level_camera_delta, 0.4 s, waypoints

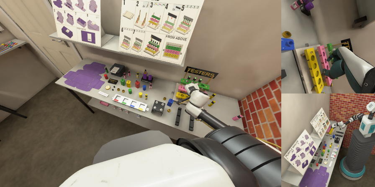R 361 573 403, 47 85 23, -18 -16 97, 18, tips 15 24 124, 15 70 125, 7 44 74, -10 40 66, -21 39 60. Base. Head -14 55. Camera 711, -1 82 57, 100 1 0

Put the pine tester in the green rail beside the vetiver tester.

R495499504499499499499t500499500i500500500m500500500r500500499l500500499 B546562588
